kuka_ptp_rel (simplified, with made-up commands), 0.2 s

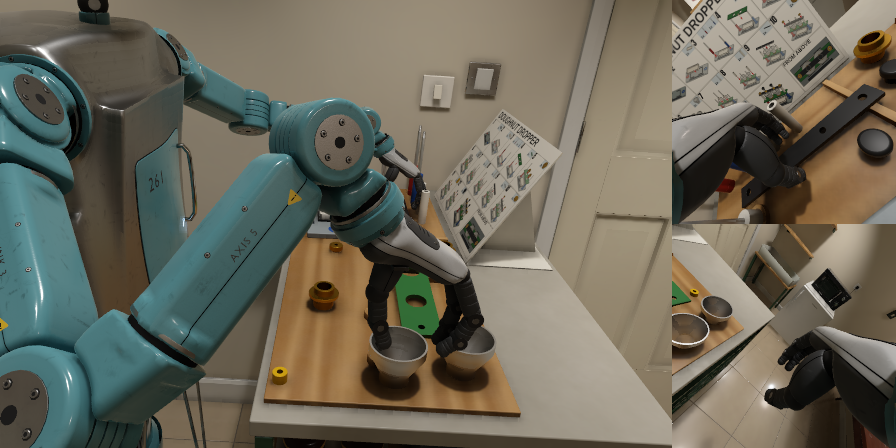R joints 40 49 -10 122 51 -101 27, 469 -322 224, -1 -1 -100, 100 8 -1, 42, tips 15 18 124, 21 75 125, 4 75 125. L joints 42 55 -29 69 65 -54 -4, 567 485 50, 0 -5 -100, -100 3 0, 52, tips 16 -14 125, 21 -80 126, 4 -81 126. Torso joints 349. Base. Camera 373 -751 532, 3 91 -41, 100 0 7

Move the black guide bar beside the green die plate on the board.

R: GRIP(42.1)
L: PTP_REL {A1 -0.56, A2 -0.90, A3 -0.11, A4 -1.68, A5 0.09, A6 1.44, A7 -1.25}
L: GRIP(51.7)
